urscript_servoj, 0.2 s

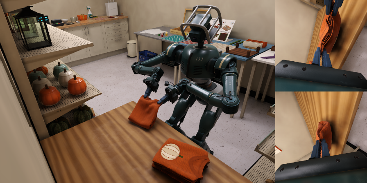R joints 66 38 -72 127 -158 76 162, 506 -58 913, 83 28 -49, -49 -5 -87, 6. L joints 72 35 -86 129 4 -86 -1, 500 60 912, 93 -14 -33, -34 -3 -94, 7. Torso joints 270. Base. Camera 1208 747 1551, -54 -69 -49, -76 64 -6
servoj([1.1549, 0.6676, -1.2483, 2.2201, -2.7601, 1.3300, 2.8339]) # right
rq_move(241) # right
servoj([1.2577, 0.6043, -1.5048, 2.2506, 0.0726, -1.5095, -0.0179]) # left
rq_move(240) # left
set_torso([0.270])
set_base([0.000, 0.000, 0.0000])

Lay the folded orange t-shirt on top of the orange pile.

servoj([1.1433, 0.6681, -1.2524, 2.2183, -2.7746, 1.3238, 2.8360]) # right
rq_move(254) # right
servoj([1.2473, 0.6045, -1.5118, 2.2469, 0.0563, -1.5049, -0.0134]) # left
rq_move(255) # left
set_torso([0.297])
